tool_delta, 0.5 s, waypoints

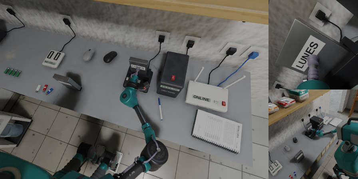R -20 605 369, 29 0 96, 68 71 -21, 0. Camera 725, -6 93 37, 100 7 0

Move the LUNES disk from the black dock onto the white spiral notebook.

R510490500500500500500
